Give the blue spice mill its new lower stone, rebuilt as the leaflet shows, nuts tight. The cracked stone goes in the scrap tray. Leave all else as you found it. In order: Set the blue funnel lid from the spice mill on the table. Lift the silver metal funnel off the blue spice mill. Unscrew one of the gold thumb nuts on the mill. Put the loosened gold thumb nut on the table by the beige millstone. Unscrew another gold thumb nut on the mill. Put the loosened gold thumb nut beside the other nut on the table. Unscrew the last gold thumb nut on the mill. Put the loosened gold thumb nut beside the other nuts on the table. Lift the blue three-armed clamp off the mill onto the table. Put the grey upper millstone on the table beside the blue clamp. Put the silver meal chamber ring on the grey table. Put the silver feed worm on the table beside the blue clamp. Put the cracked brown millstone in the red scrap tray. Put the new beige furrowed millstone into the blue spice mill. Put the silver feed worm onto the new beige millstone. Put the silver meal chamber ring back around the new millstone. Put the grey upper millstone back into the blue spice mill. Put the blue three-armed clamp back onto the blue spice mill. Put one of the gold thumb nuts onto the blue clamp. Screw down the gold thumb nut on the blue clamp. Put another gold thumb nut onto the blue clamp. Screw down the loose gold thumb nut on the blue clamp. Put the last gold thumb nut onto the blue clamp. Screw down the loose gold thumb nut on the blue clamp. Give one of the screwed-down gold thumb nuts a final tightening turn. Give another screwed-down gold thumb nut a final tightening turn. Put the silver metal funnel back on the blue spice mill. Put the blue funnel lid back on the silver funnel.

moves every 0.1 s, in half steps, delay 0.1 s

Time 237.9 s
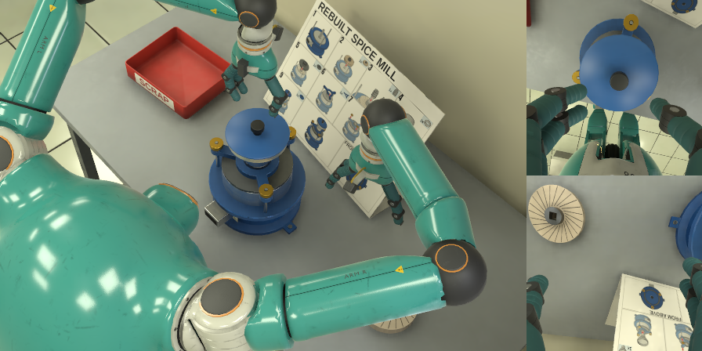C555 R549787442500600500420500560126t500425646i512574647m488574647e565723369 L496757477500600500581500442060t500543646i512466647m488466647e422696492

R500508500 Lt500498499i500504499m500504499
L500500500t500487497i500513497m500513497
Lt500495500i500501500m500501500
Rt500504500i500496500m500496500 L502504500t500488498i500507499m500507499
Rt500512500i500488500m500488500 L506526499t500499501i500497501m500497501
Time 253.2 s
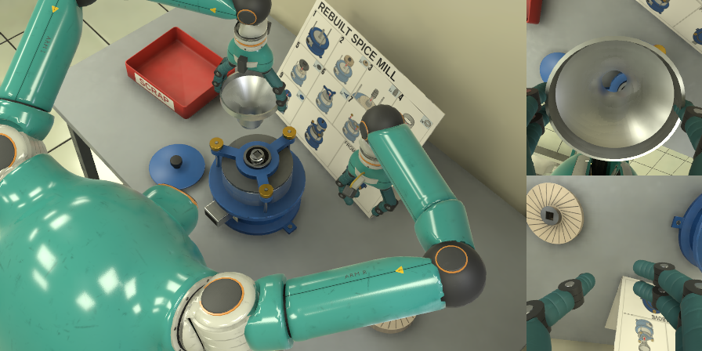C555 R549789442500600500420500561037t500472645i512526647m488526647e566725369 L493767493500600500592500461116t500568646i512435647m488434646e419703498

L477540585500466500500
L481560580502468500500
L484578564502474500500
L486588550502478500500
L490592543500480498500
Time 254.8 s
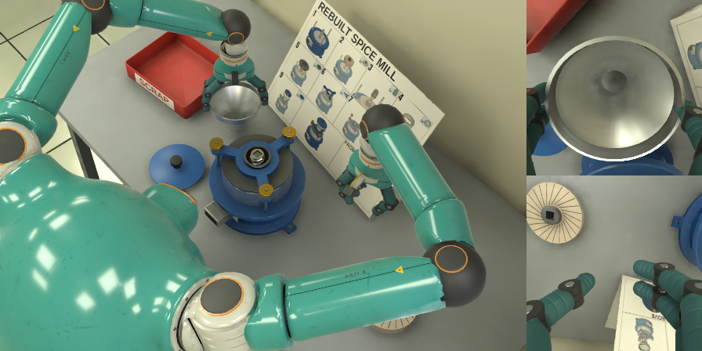C555 R549789442500600500420500561037t500472645i512526647m488526647e565724369 L485815526500600500600500508116t500568646i512435647m488434646e418729508

L500508500
L500508500
L500508500
L500510500
L500510500
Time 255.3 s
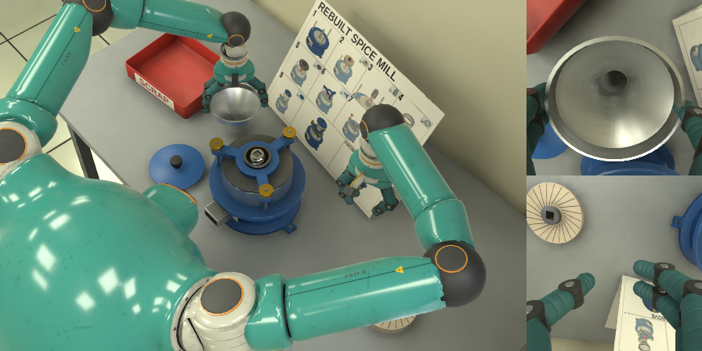C555 R549789442500600500420500561037t500472645i512526647m488526647e565724369 L485817526500600500600500508116t500568646i512435647m488434646e418730508

L500506500
L500504500
L500504498
L500506498
L500498500
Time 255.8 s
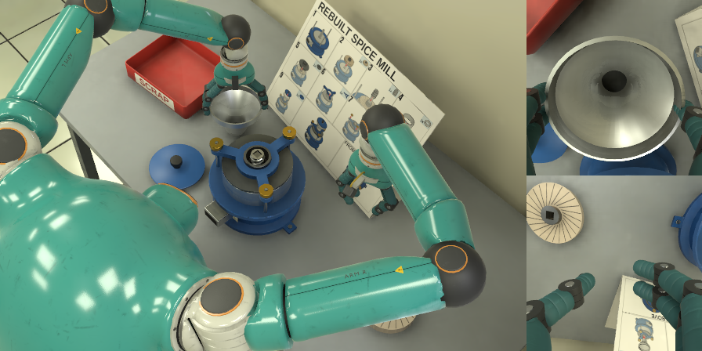C555 R549789442500600500420500561037t500472645i512526647m488526647e565724369 L485819526500600500600500508116t500568646i512435647m488434646e418731508

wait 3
Lt500483504i500515503m500517503
hold
L500500500t500486503i500512502m500514503
Lt500494501i500504501m500505501
Lt500500499i500499500m500499500
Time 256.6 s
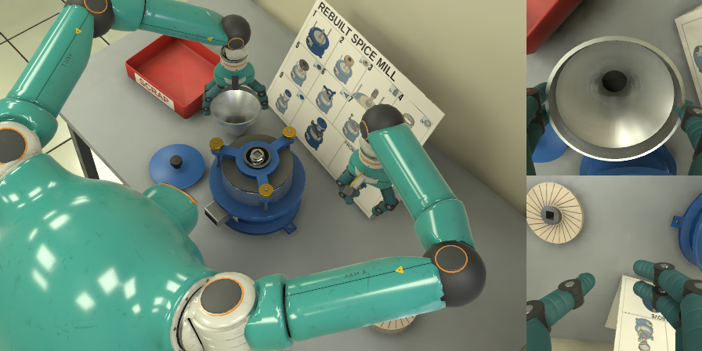C555 R549789442500600500420500561037t500472645i512526647m488526647e565724369 L485819526500600500600500508118t500569645i512434647m488434646e418731508

R500500500 Lt500502500i500498500m500498500
Lt500503500i500497500m500497500
Lt500504501i500496500m500496500
Lt500510498i500490498m500489498
Lt500508497i500490497m500490497
hold
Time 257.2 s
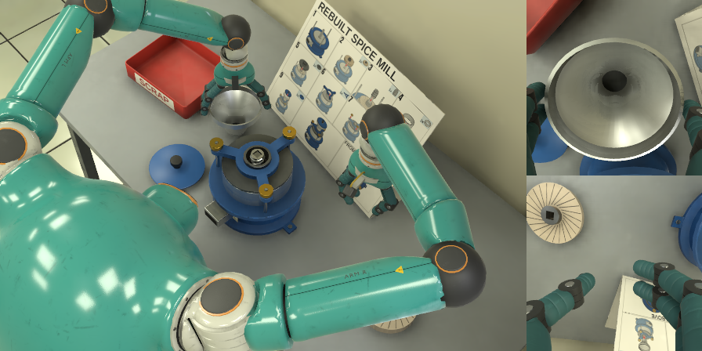C555 R549789442500600500420500561037t500472645i512526647m488526647e565724369 L485819526500600500600500508126t500577645i512426646m488425645e418731508

hold
hold
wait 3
R498500500500502500500 L500498500
R485498503500524500500 L500482500
R468494508500552500500 L500458500
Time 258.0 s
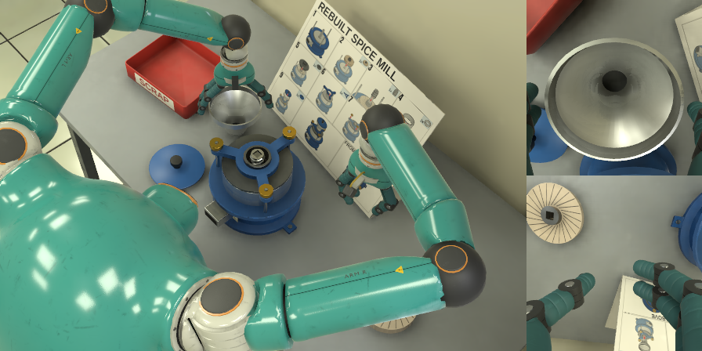C555 R549789442500600500421500561037t500472645i512526647m488526647e565724369 L485819526500600500600500508126t500580642i512421644m488420643e418731508

R453490513500576500500 L494438501
R442490515500594500500e492484531 L482426501
R438490515500602500500e489480535 L455428500
R436490514500602500500e487482536 L429440499
R438488517500602500500e485482538 L413450499
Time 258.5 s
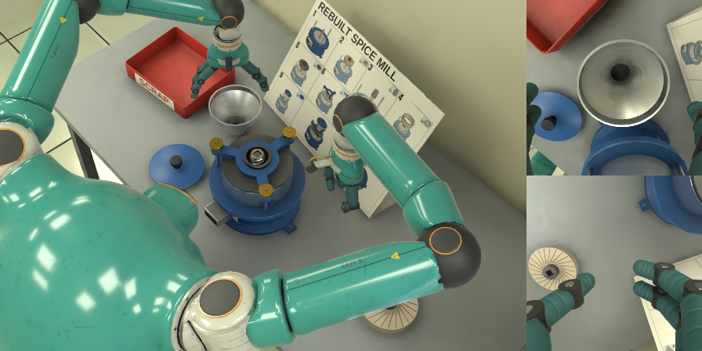C555 R536787445500600500483500599037t500472645i512526647m488526647e564721376 L480802526500600500600500508126t500580642i512421644m488420643e410721508

R438488517500602500500e484480540 L407456498
R436492514500604500500e482480541 L403460498
R438490515500604500500e480478541 L405460498
R438486517500604500500e476474540 L406458500
R438492515500602500500e474478542 L409472499
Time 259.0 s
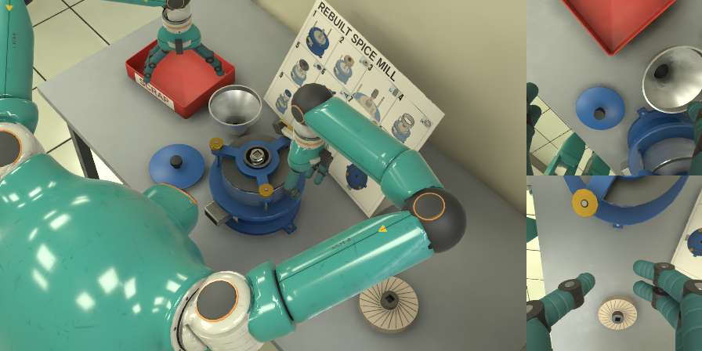C555 R518784450501600500572499569037t500472645i512526647m488526647e559715387 L454789526500600501600500508126t500580642i512421644m488420643e384712507

R440494517500602500500e472476541 L433494499
R442502515500596500500e470478541 L464524499
R459518510500570500500 L486526499
R477528506502540500500
R490526500500520502500 L500502498
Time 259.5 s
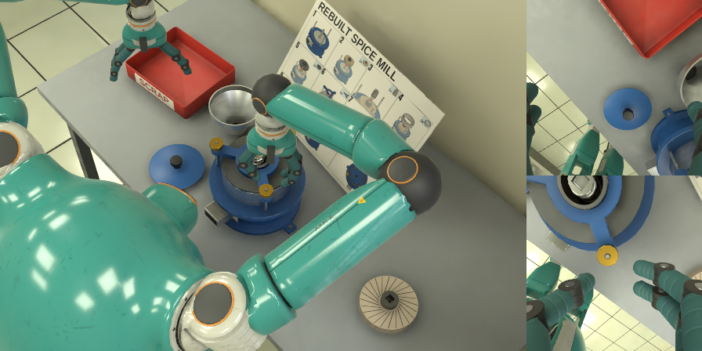C555 R503784453501600500599499489037t500472645i512526647m488526647e551710398 L439789526500600500600500508126t500580642i512421644m488420643e370712503

R498510500
hold
R500500500
R500500500 Lt500495503i500503502m500502502
R499514506 Lt500487503i500511503m500511503
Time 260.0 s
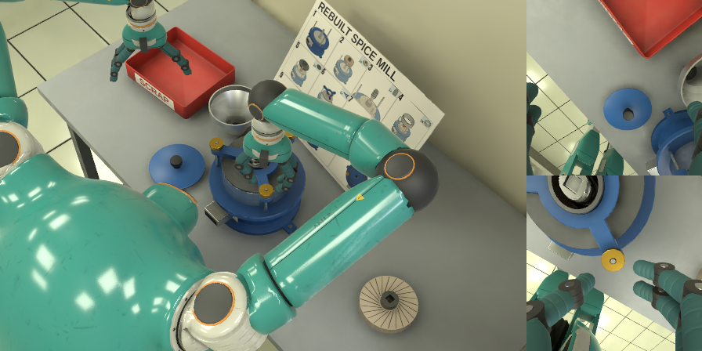C555 R501788453500600500598500481037t500472645i512526647m488526647e551711400 L439789526500600500600500508126t500580642i512421644m488420643e370712503

R498532512 Lt500487503i500512503m500512503
R498536510 Lt500491501i500510502m500511502
R500530502 Lt500498500i500512500m500512500
R500524500 Li500512500m500513500
R500522500 L500500500t500492500i500511500m500512500
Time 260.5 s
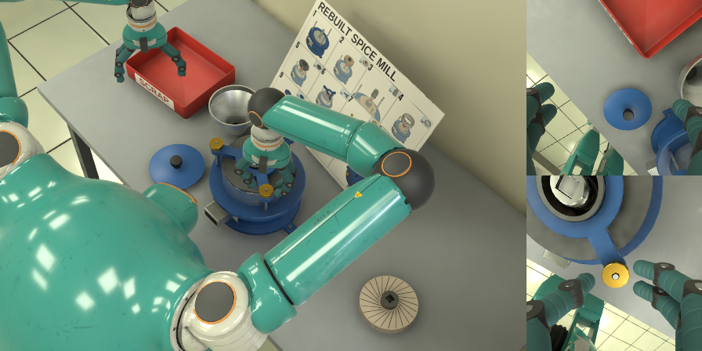C555 R501795455500600500598500481037t500472645i512526647m488526647e551715403 L439789526500600500600500508113t500567646i512437647m488437647e370712503

R500514500 Li500511500m500512500
Lt500490500i500512500m500513500
Lt500492500i500512500m500512500
Lt500492500i500512500m500512500
Lt500492500i500512500m500512500
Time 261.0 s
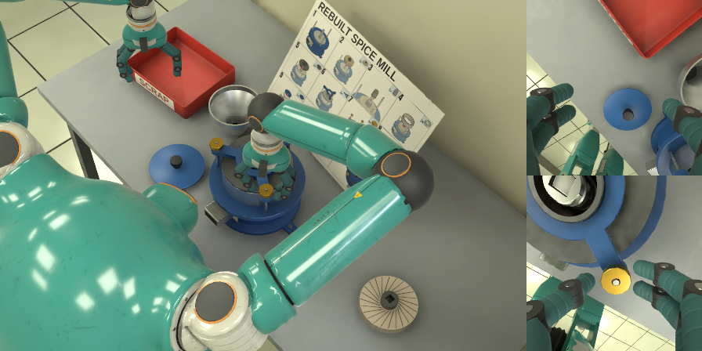C555 R501798455500600500598500481037t500472645i512526647m488526647e551717404 L439789526500600500600500508084t500556646i512454647m488455646e370712503

Lt500491500i500512500m500511500
Lt500490500i500505500m500505500
Lt500490500i500505500m500504500
Rt500504500i500495500m500495500 Lt500490500i500502500
R500500500500496500500t500505500 Lt500494500i500501500m500501500
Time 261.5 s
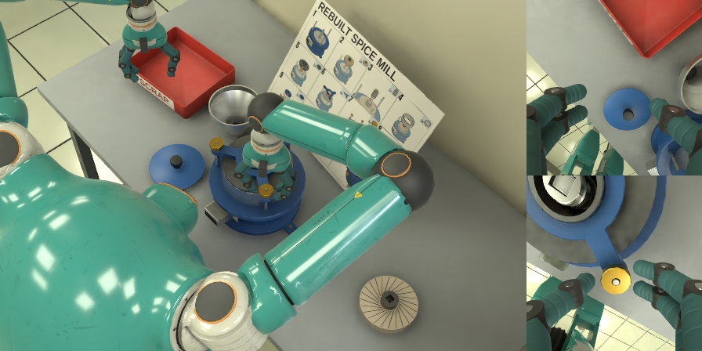C555 R501798455500600500598500481037t500472645i512526647m488526647e551717404 L439789526500600500600500508059t500542646i512466647m488466646e370712503

R500500500500492500500i500494500m500494500 Lt500496499i500505499m500504499
R500500500500490500500t500505500i500494500m500494500 Lt500497500i500501500m500501500
R500500500500492500500t500505500i500494500m500494500 Lt500496500i500503500m500503500
R500500500500492500500t500505500i500494500m500494500 Lt500490498i500506499m500506499
R500500500500484500500t500505498i500495498m500495498 Lt500498500i500499500m500499500
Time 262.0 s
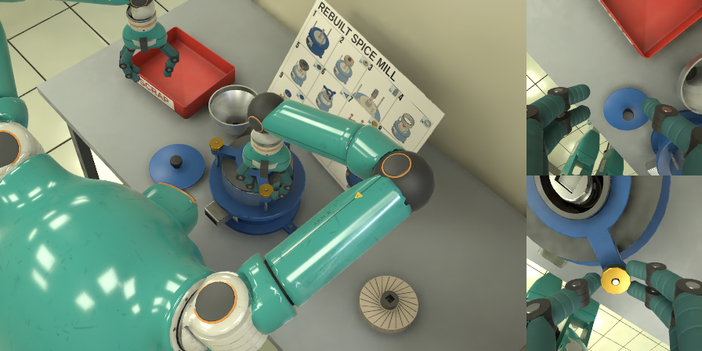C555 R501798455500600500599500487024t500479646i512519647m488520647e551717404 L439789526500600500600500508050t500536646i512469647m488469646e370712503

R500500500502448500500t500518492i500485494m500485494e502500498
R500500500502410500500t500529484i500476489m500477489 Lt500503501
R500498498500394500500t500532482i500474488m500474488
R500498500500392500500t500532482i500474488m500474488
R502498500500392500500e502508498
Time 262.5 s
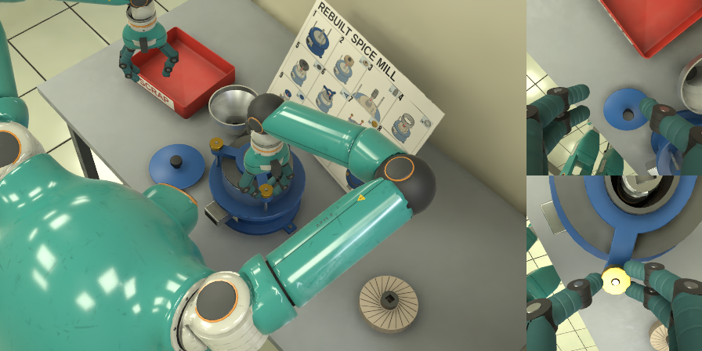C555 R501798455500600500589500545019t500481644i512517646m488517646e552719403 L439789526500600500600500508048t500533645i512468646m488468646e370712504

R502498500500392500500
R502498500500390500500
R502498500500390502500
R502498500500392502500e504508499
R502498500500390500500
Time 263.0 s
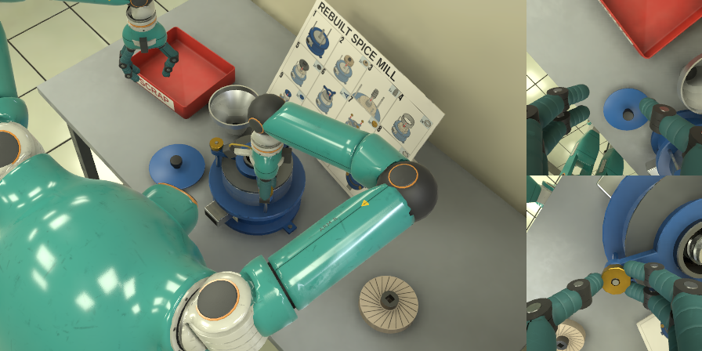C555 R501798455500600500496500600019t500481644i512517646m488517646e553723403 L439789526500600500600500508048t500533646i512468646m488468646e370712503

R502498502500392500500
R502498502500392500500e500506500
R500498502500390500500
R500498502500390500500
R500498502500390500500
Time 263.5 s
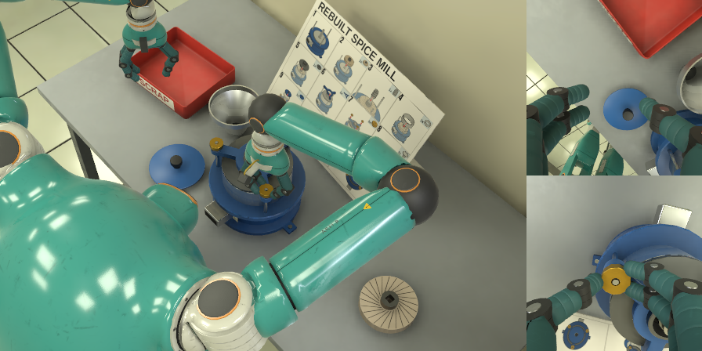C555 R502798455500600500412500548019t500481644i512517646m488517646e554725403 L439789526500600500600500508048t500533646i512468646m488468646e370712503

R500498502500390500500e502504502
R500498502500390500500
R500498502500392500500
R500498502500390500500
R500498502500392500500e498504500
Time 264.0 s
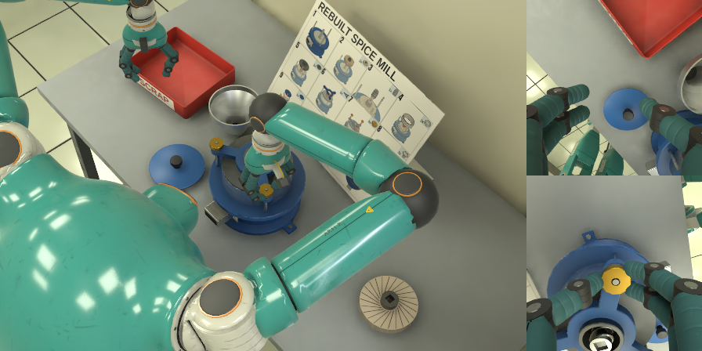C555 R502798455500600500415500448019t500481644i512517646m488517646e555728403 L439789526500600500600500508048t500533646i512468646m488468646e370712504

R498498500500392500500
R498498500502392500500
R498498500500392500500e502504502
R498498500500390500500
R500498500500392500500
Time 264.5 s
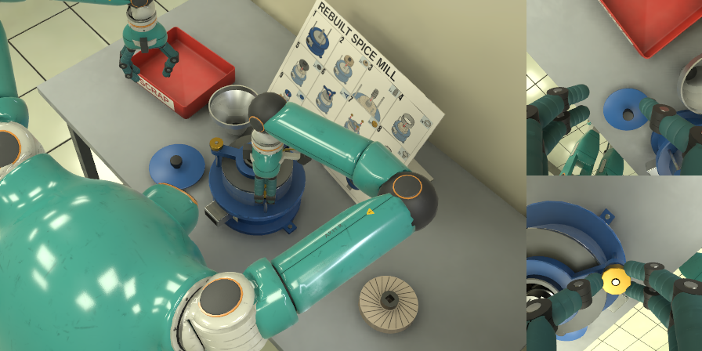C555 R501798455500600500502500400019t500481644i512517646m488517646e555730403 L439790526499600500600501508048t500533646i512468646m488468646e370712504

R500498500502400500500
R500498500502436500500
hold
hold
R500498500500500500500
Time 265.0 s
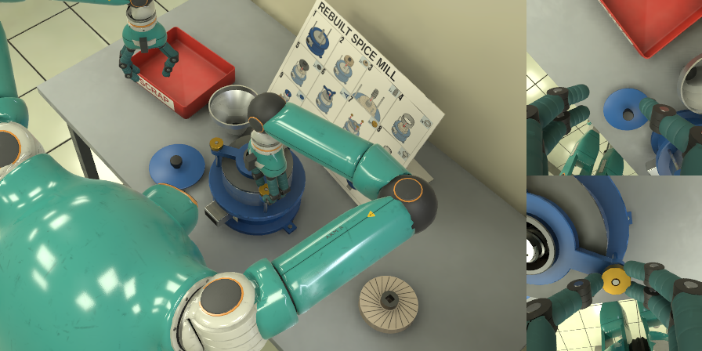C555 R501798455500600500557500418019t500481644i512517646m488517646e555733403 L439789526500600500600500508048t500533646i512468646m488468646e370712504

Rt500524489i500480492m500480492
R500498500500504500500t500509497i500493498m500493498e498490500
R500498500500508500500t500499500i500501500m500501500
R500498500500516500500t500498500i500502500m500502500
R500500500500530500500t500497500i500503500m500503500
R500500500500562500500t500497500i500503500m500503500
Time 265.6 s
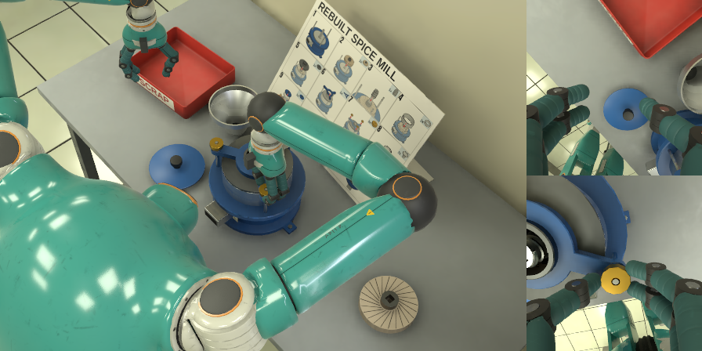C555 R501797455500600500549500413024t500479645i512519647m488520647e555731403 L439789526500600500600500508048t500533646i512468646m488468646e370712503

R500500500500592500500i500503500
R500500500500604500500e500490500
R502500500500606500500i500503500m500502500
R502500498500608500500t500499500
R500498498500608500500e498488498
